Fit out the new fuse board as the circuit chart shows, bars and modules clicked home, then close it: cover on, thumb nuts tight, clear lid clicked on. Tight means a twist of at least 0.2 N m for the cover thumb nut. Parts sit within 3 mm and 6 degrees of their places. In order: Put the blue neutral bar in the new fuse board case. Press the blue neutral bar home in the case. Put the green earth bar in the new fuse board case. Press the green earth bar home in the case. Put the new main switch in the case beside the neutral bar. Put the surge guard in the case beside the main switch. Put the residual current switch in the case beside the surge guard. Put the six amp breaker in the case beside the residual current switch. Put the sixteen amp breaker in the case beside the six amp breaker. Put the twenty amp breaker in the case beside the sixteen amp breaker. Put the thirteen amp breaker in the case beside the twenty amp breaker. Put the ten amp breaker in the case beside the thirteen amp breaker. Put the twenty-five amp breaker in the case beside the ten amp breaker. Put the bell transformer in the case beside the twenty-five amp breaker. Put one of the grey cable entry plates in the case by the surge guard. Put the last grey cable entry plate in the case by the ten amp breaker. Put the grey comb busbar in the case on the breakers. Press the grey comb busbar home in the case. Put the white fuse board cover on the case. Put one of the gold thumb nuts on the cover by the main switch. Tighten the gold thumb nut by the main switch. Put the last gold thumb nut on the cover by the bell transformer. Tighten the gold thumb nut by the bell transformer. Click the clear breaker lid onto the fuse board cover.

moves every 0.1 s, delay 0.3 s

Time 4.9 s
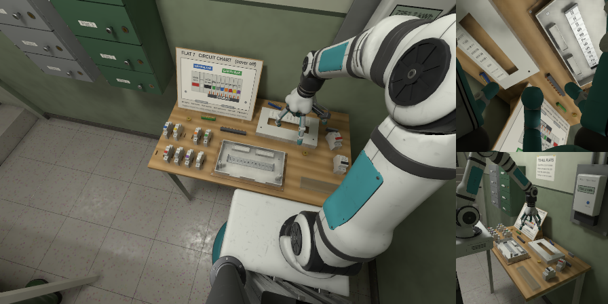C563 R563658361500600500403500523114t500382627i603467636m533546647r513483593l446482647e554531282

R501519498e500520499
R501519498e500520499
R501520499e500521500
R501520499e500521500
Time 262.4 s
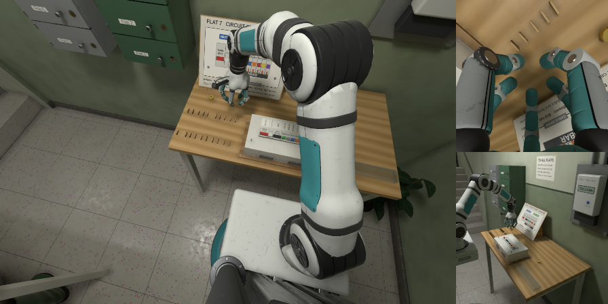C563 R505663394496600496531505595041t500471647i528491647m517523647r483522646l472491647e534552310

R474507523501483500500
R474507523502484500500
R474509522502484500500
R476513520502484500500
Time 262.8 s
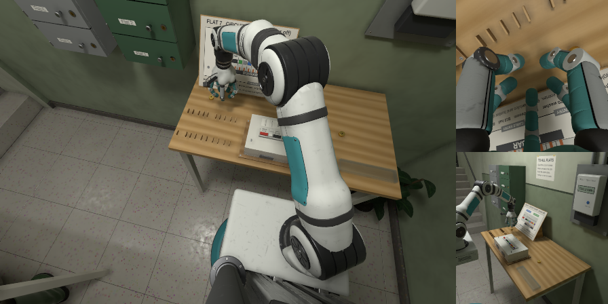C563 R494667405498600497507503600041t500471647i528491647m517523647r483522646l472491647e527564318

R484516514502487500500
R491517507502490500500
R496514503502494500500
R499511500501497500500
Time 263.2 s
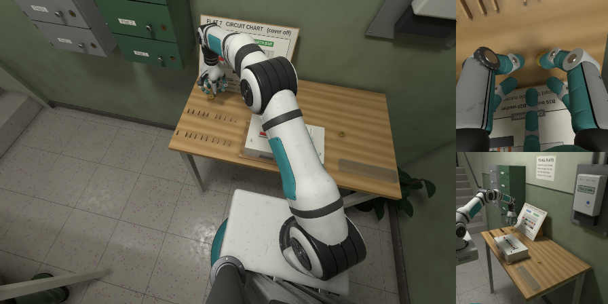C563 R482672415499600499481501598041t500471647i528491647m517523647r483523646l472491647e520579325

R501505499
hold
hold
hold
